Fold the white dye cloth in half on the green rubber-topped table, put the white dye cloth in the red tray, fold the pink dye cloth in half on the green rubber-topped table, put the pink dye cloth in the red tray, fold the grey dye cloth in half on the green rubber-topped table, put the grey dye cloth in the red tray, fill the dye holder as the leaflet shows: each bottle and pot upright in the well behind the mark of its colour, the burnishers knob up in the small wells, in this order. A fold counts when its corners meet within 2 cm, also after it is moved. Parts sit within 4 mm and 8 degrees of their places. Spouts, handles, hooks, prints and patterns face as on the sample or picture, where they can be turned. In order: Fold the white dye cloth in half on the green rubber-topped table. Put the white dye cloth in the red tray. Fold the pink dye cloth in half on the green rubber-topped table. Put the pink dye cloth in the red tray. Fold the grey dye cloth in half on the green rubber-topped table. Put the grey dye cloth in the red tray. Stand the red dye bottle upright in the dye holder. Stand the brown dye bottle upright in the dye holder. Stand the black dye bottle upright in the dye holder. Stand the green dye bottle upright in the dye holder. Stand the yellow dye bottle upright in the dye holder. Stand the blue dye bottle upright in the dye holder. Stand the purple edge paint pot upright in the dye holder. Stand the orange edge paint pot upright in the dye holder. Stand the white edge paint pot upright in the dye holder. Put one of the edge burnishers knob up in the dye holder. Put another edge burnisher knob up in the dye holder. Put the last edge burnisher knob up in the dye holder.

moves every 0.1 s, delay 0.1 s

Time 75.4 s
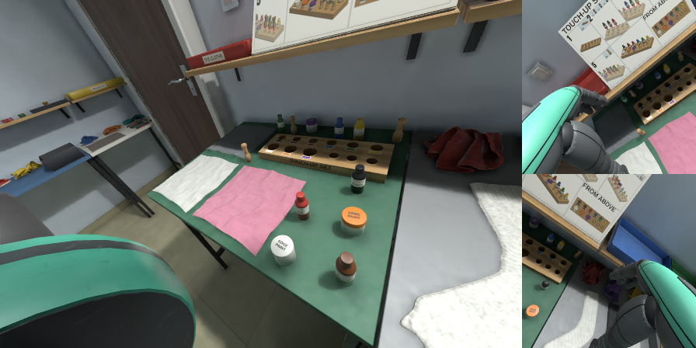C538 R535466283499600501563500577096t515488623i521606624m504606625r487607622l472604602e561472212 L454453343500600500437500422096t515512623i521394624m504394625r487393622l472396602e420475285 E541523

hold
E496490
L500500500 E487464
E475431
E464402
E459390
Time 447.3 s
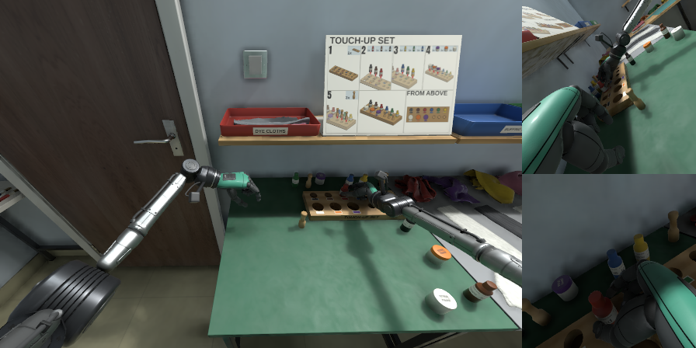C536 R592622389439557555568503573025t515519624i515575625m507544567r490542558l478540553e608568264 L492607356542590505410543489021t515478624i515429625m506456575r490460566l478461559e424583277 E500528

Rm499500505l500500503
Rm500499504r500500502l500500502
hold
Rm500500501r500500502
Rr500500502l501500501
Rr500500502
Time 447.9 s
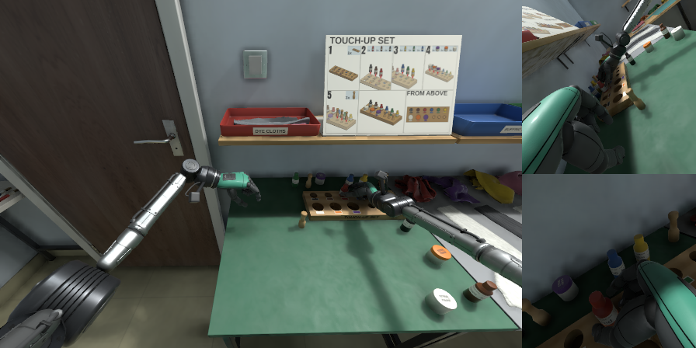C536 R592622389439557555568503573027t515517624i515576625m506544574r490541565l479540559e608568264 L492607356542590505410543489021t515478624i515429625m506456575r490460566l478461559e424583277 E500528

hold
R501498499l500499501
R502497498
R505494496
R507491494
R510487491
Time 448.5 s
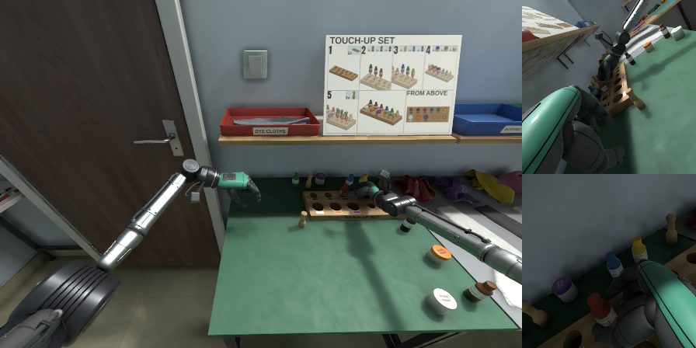C536 R594620388439557555568503573027t515517624i515576625m506544574r490541566l478539560e610567263 L492607356542590505410543489021t515478624i515429625m506456575r490460566l478461559e424583277 E500528

R511484488
R513482487499499498500
R512483486498497495500
R510483486496495493500
R509484485494493491500
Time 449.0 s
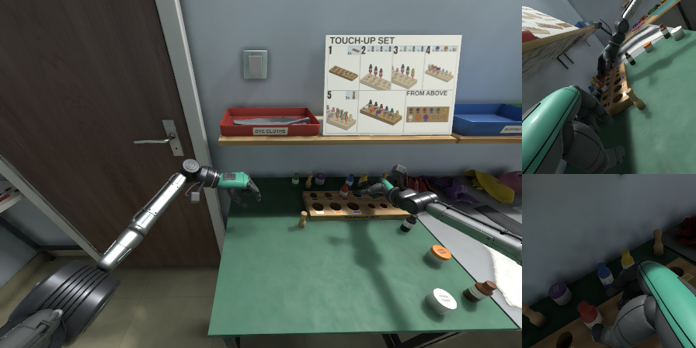C536 R600612381441563551566501575027t515517624i515576625m506544574r490541566l478539560e617560256 L492607356542590505410543489021t515478624i515429625m506456575r490460566l478461559e424583277 E500528

R509483484494493490500
R508484482494493489500t500501500i500499500
R508484482494493489500
R508484482494493489500
R508485482494493489500
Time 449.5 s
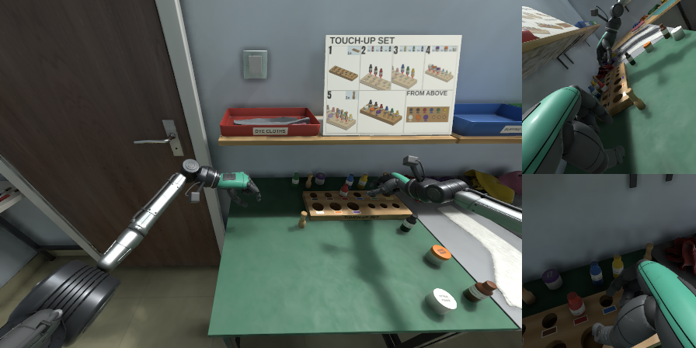C536 R605604371450578536556498583026t515518624i515575625m506544574r490541566l478539560e623552250 L492607356542590505410543489021t515478624i515429625m506456575r490460566l478461559e424583277 E500528

R507485481494493490500t500501500
R507486481494493490500
R507487481494493489500
R507489480494493489500
R507490480494493489500i500499500
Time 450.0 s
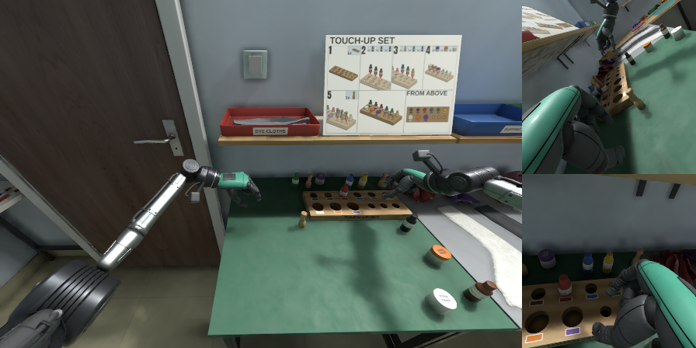C536 R610598361463590522545497589026t515519624i515575625m506544574r490541566l478539560e626546244 L492607356542590505410543489021t515478624i515429625m506456575r490460566l478461559e424583277 E500528

R508491480494493490500t500503500i500496500
R508493480494493490500t500500501i500499500
R508496480494494489500t499500500
R508497480494494489500t500499500
R509498479496494489500
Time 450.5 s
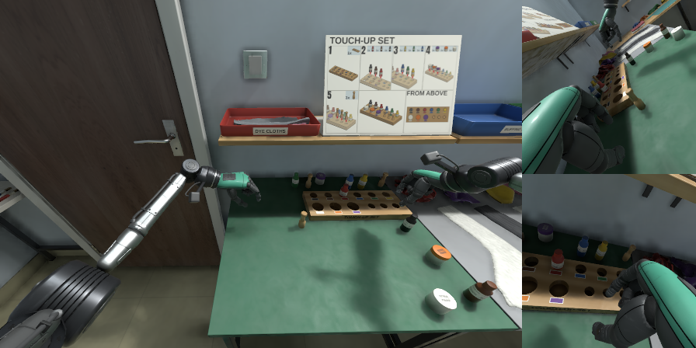C536 R614595351478597510535499594024t515519625i515574625m506544574r490541566l478539560e627542239 L492607356542590505410543489021t515478624i515429625m506456575r490460566l478461559e424583277 E500528

R509499479497494488500
R510500477498495488500
R510500476498495488500t500501500i500499500
R510500476498495488500
R510501476498495488500
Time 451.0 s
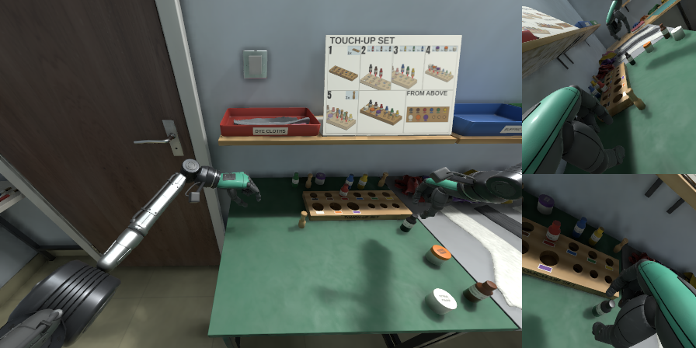C536 R621595337501600503524496597024t515520624i515574625m506544574r490541566l478539560e629536229 L492607356542590505410543489021t515478624i515429625m506456575r490460566l478461559e424583277 E500528

R511501475498495488500
R511501474498494488500
R511501474498494488500e499491478
R511502475498495488500e498491480
R511501476499495488500e497489480
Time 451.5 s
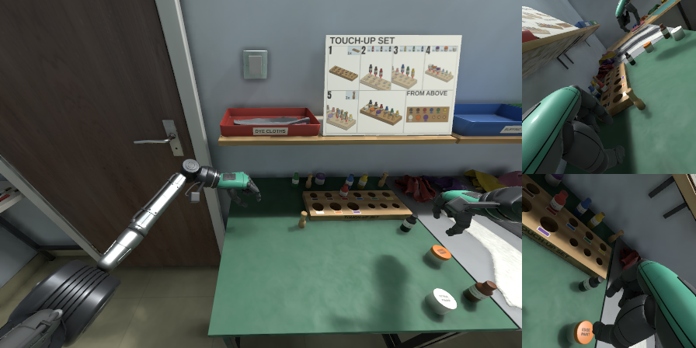C536 R627596324523597502514495599023t515520624i515574625m506544574r490541566l478539560e629530218 L492607356542590505410543489021t515478624i515429625m506456575r490460566l478461559e424583277 E500528

R511502475498495488500t500501500
R511502476498495488500
R511503477498495488500
R510503478498495488500
R510504478498495488500i500499500
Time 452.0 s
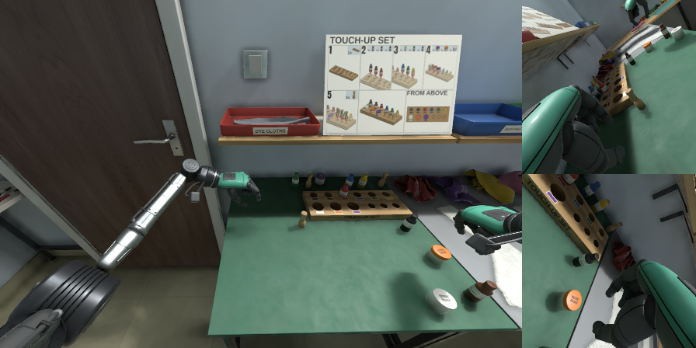C536 R634597311544590502503496600023t515521624i515574625m506544574r490541566l478539560e626524208 L492607356542590505410543489021t515478624i515429625m506456575r490460566l478461559e424583277 E500528

R510504480499495487500
R509504482499495488500
R508504484498495488500
R507505485498496489500
R507510486499496491500
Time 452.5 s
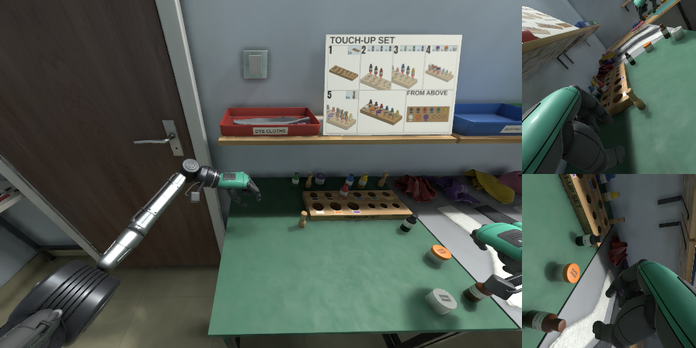C536 R639598303561579504495499600022t515521624i515573625m506544574r490541566l478539560e624520203 L492607356542590505410543489021t515478624i515429625m506456575r490460566l478461559e424583277 E500528

R507515488500497494500
R507518490500498496500
R505520492500498496500
R503518494500498497500
R502515496501498498500
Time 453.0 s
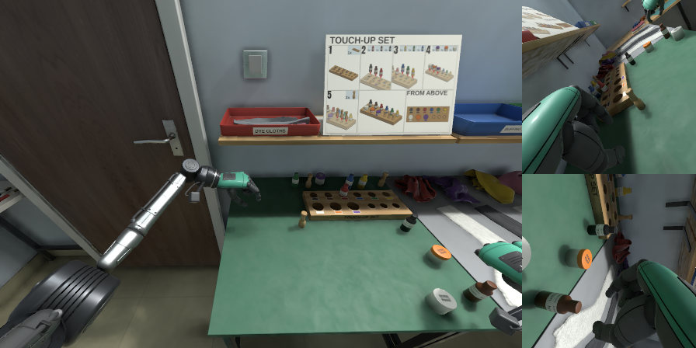C536 R643608297569572507489500599022t515521624i515573625m506544574r490541566l478539560e624522202 L492607356542590505410543489021t515478624i515429625m506456575r490460566l478461559e424583277 E500528

R502510497501499498500
R502506498
hold
hold
R499500500
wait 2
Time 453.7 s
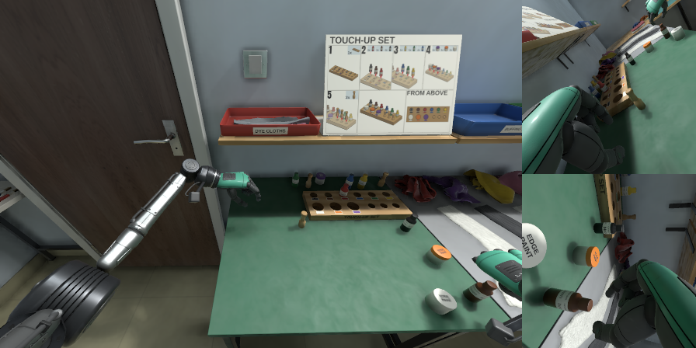C536 R643611296570571509488499599022t515521624i515573625m506544574r490541566l478539560e625523203 L492607356542590505410543489021t515478624i515429625m506456575r490460566l478461559e424583277 E500528

hold
R500500500
R500501500
R500503500
R500504500
R501505500
R501505500
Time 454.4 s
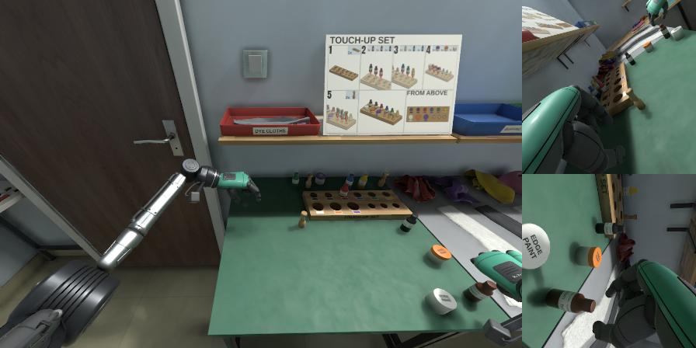C536 R643613296570571509488500599022t515521624i515573625m506544574r490541566l478539560e625524204 L492607356542590505410543489021t515478624i515429625m506456575r490460566l478461559e424583277 E500528

R500506500
R500506500499499500500
R500505500
R500505500
R500506499
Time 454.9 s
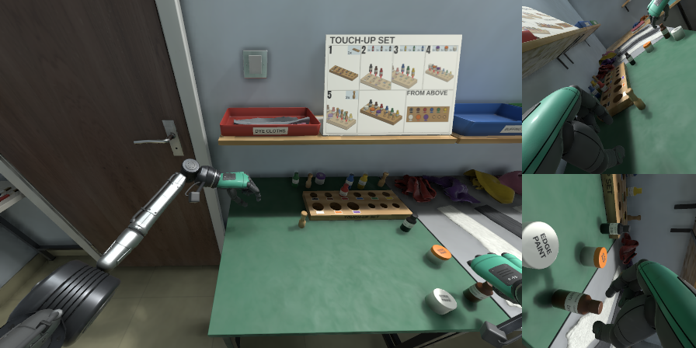C536 R643616297570571509487500599022t515521624i515573625m506544574r490541566l478539560e626525205 L492607356542590505410543489021t515478624i515429625m506456575r490460566l478461559e424583277 E500528

R501506499
R501505500
R500504500
R500504500
R500503500
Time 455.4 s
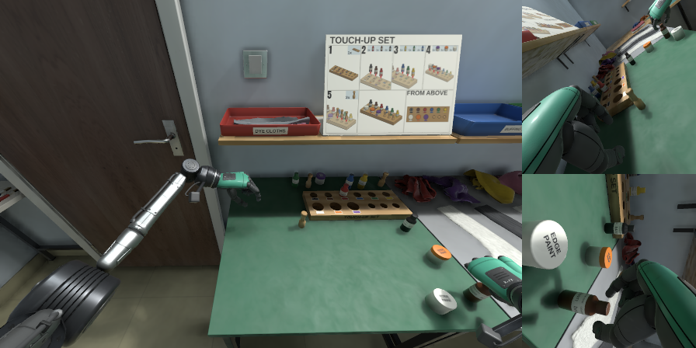C536 R644618296570571509487500599022t515521624i515573625m506544574r490541566l478539560e626526206 L492607356542590505410543489021t515478624i515429625m506456575r490460566l478461559e424583277 E500528

hold
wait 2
Rt500506500i500495500
Rt500511500i500489500
Rt500512500i500488500
Rt500506500i500493500
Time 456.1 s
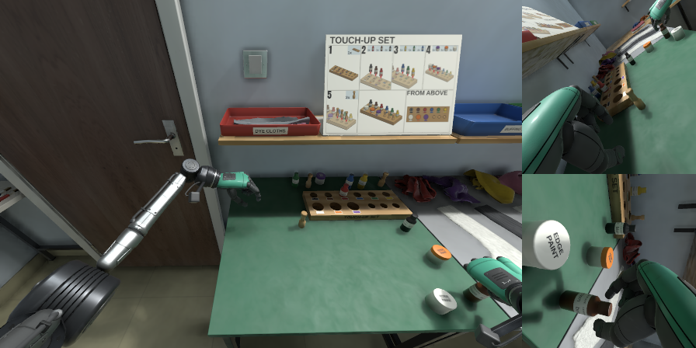C536 R644619297570571509487500599012t515528625i515566626m506544574r490541566l478539560e626526207 L492607356542590505410543489021t515478624i515429625m506456575r490460566l478461559e424583277 E500528

Rt500506498i500494498l501500499
Rt501512496i502489496m500500497r500500497l501500497
Rt502518494i503483494
Rm500500497r500500497
Rm500500497r500500497l501500497
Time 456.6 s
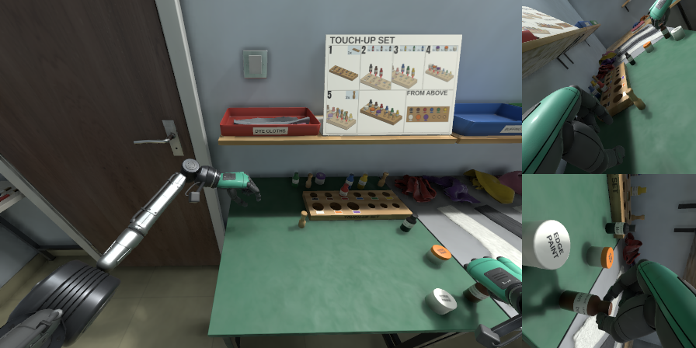C536 R644619296570571509487500599004t516533624i516561625m506544571r490540563l479539557e626526207 L492607356542590505410543489021t515478624i515429625m506456575r490460566l478461559e424583277 E500528

Ri502484494m500500497
Rm500500497r500500497
Rm500500497r500501497l500500498
hold
Rm500500497r500501497l500501498
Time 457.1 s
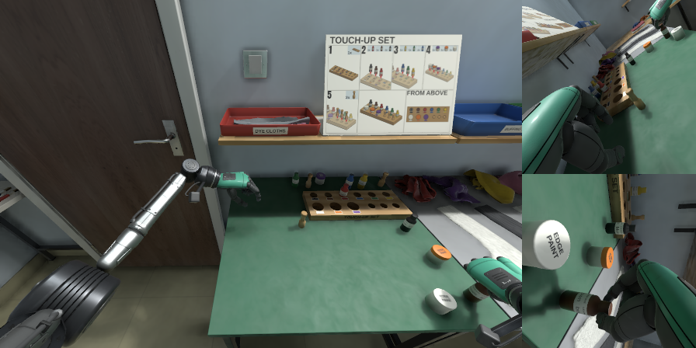C536 R644619296570571509487500599004t516533624i516561625m506544567r490541558l479539553e626526207 L492607356542590505410543489021t515478624i515429625m506456575r490460566l478461559e424583277 E500528

hold
R500498500t501517494m500500497r500501498
R500496500m500501498l500501499
R499490500
R498484500m500501499r499501499l500501499e497496490
R498477501
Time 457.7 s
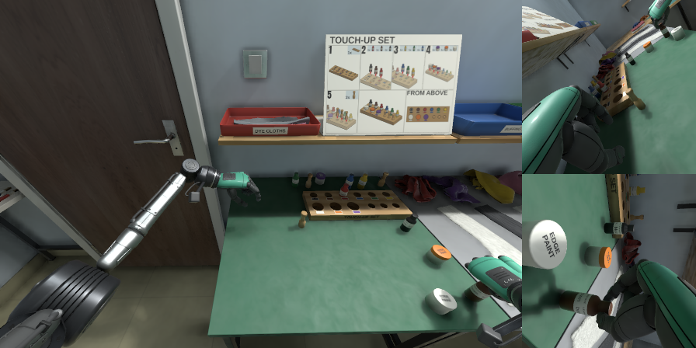C536 R643616297570571509487500599005t515533624i515561625m506545563r490542556l479541551e626525204 L492607356542590505410543489021t515478624i515429625m506456575r490460566l478461559e424583277 E500528

R498472502
R496475502
R494483503
R493489505500499499500
R490493507
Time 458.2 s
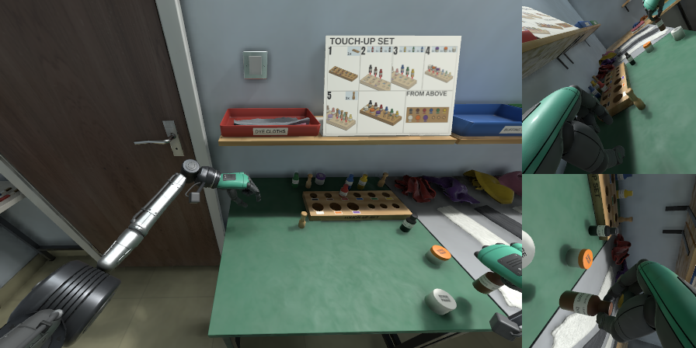C536 R642606298570571509488500599005t515533624i515561625m506545563r490543556l478541551e624522201 L492608357542590505410543489021t515478624i515429625m506456575r490460566l478461559e424583277 E500528

R486494509500499500500
R482495511500498500500
R479495514
R476496515500498500500
R474496517
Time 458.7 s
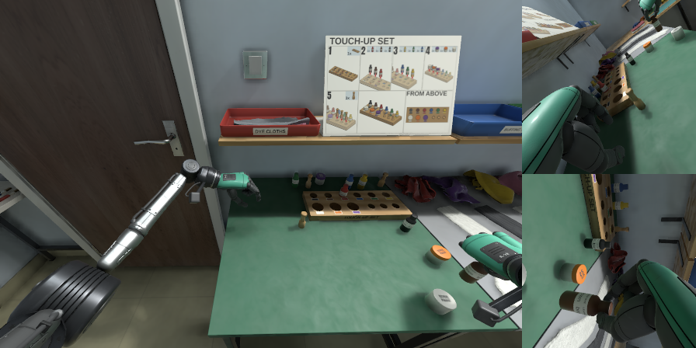C536 R633603304570571511485500599005t515533624i515561625m506545563r490543556l478541551e626524206 L492607357542590505410543489021t515478624i515429625m506456575r490460566l478461559e424583277 E500528

R473497518500498500500
R472497520
R471497521500498500500
R471497522
R472498521501498500500
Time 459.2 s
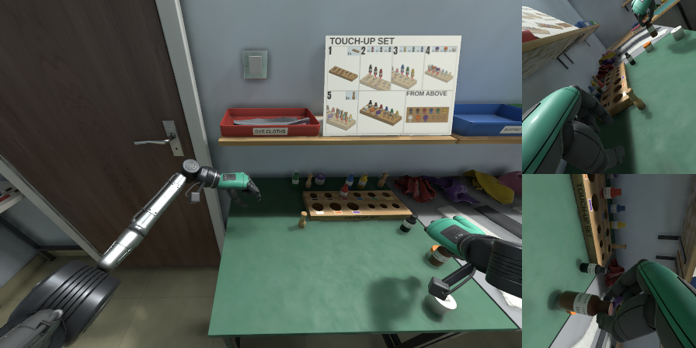C536 R618601314570571513481501598005t515533624i515561625m506545563r490543556l478541551e629532219 L492607357542590505410543489021t515478624i515429625m506456575r490460566l478461559e424583277 E500528

R473498522
R474498522500498500500
R475499522
R478500521500498500500
R480499521
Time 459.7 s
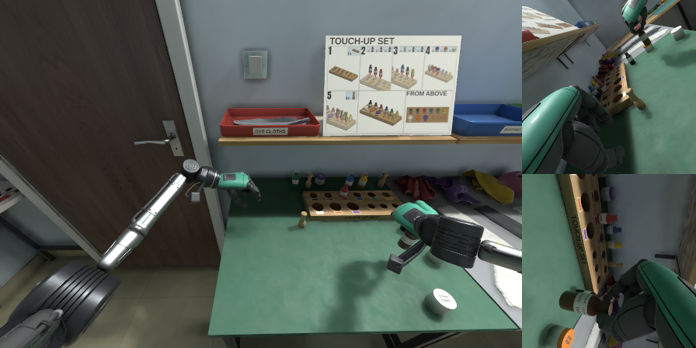C536 R605601325569571514479500598005t515533624i515561625m506545563r490543556l478541551e629540231 L492607357542590505410543489021t515478624i515429625m506456575r490460566l478461559e424583277 E500528

R482499521501498500500
R482499521500498500500
R482499522500497500500
R482500523
R482501523501498500500e490508525
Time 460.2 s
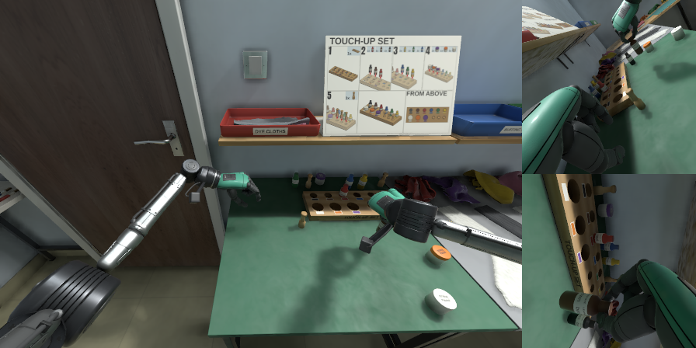C536 R595601337569571517475500597005t515533624i515561625m506545563r490543556l478541551e625547244 L492607357542590505410543489021t515478624i515429625m506456575r490460566l478461559e424583277 E500528

R482500524501498500500
R483499525500497500500
R483501525500497501500
R483500526
R484500526501498500500
